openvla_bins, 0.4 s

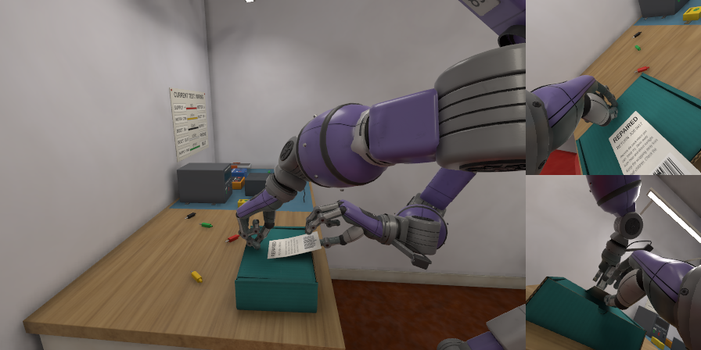R 112 130 570, -87 45 21, -49 -86 -17, 21, tips 15 28 125, 24 64 125, 6 64 125, -10 41 66. L -7 151 588, 6 97 25, 93 3 -36, 0, tips 18 -55 118, 23 -71 124, 6 -49 122, -10 -42 58. Base. Camera 375, -2 -97 -25

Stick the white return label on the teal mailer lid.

128 128 128 128 128 128 56 128 128 128 128 128 128 128 128 128 128 128 128 128 128 128 128 128 128 19 127 138 132 128 123 128 129 123 130 128 129 130 128 128 128
